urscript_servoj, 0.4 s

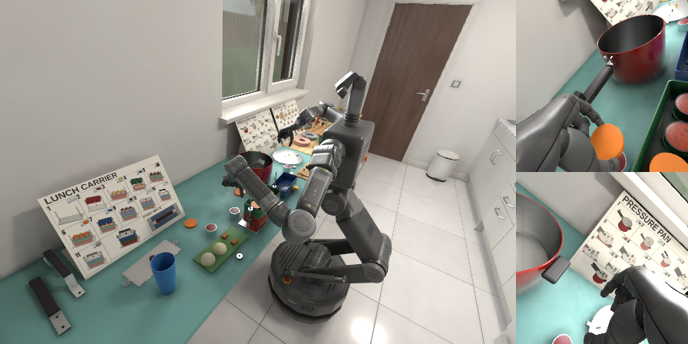R joints 95 46 -83 139 -121 96 -90, 377 -127 193, 0 0 -100, 100 0 0, 37, tips 15 11 124, 15 82 125, 6 43 74, -10 40 66, -21 39 59. L joints -19 64 38 117 97 -81 -19, 329 390 143, -12 -16 -98, -82 58 0, 33, tips 15 -14 124, 15 -78 125, 6 -45 63, -10 -42 56, -22 -42 51. Torso joints 258. Base. Camera -166 1096 764, 43 -74 -51, -83 -54 9
servoj([1.6523, 0.8070, -1.4444, 2.4345, -2.1112, 1.6691, -1.5706]) # right
rq_move(157) # right
set_thumb([0.015, 0.011, 0.124]) # right
set_index([0.015, 0.082, 0.125]) # right
set_middle([0.006, 0.043, 0.074]) # right
set_ring([-0.010, 0.040, 0.066]) # right
set_little([-0.021, 0.039, 0.059]) # right
servoj([-0.3303, 1.1112, 0.6689, 2.0399, 1.6915, -1.4168, -0.3243]) # left
rq_move(168) # left
set_thumb([0.015, -0.014, 0.124]) # left
set_index([0.015, -0.078, 0.125]) # left
set_middle([0.006, -0.045, 0.063]) # left
set_ring([-0.010, -0.042, 0.056]) # left
set_little([-0.022, -0.042, 0.051]) # left
set_torso([0.258])
set_base([0.000, 0.000, 0.0000])

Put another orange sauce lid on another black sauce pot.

servoj([1.6524, 0.8056, -1.4449, 2.4347, -2.1119, 1.6702, -1.5695]) # right
rq_move(158) # right
set_thumb([0.014, 0.011, 0.124]) # right
set_middle([0.007, 0.043, 0.074]) # right
servoj([-0.4133, 0.9786, 0.8169, 2.2697, 1.7393, -1.5517, -0.3104]) # left
rq_move(209) # left
set_thumb([0.015, -0.026, 0.123]) # left
set_index([0.016, -0.066, 0.124]) # left
set_ring([-0.011, -0.043, 0.056]) # left
set_base([0.000, 0.000, -0.0001])
